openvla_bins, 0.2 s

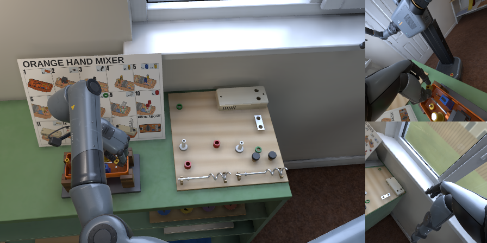R 500 -156 837, -4 54 84, -40 -78 48, 96, tips 17 -13 122, 29 106 123, 6 107 125, -18 107 121. L -185 107 947, 2 57 82, -94 -26 21, 1, tips 16 -34 123, 25 -59 124, 6 -45 63, -14 -42 56. Camera 1011, 4 -53 -84

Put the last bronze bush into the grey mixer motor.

128 128 128 128 128 128 255 128 128 128 128 128 128 128 128 128 128 128 128 124 132 135 128 129 129 0 128 128 128 128 128 128 128 128 128 128 128 128
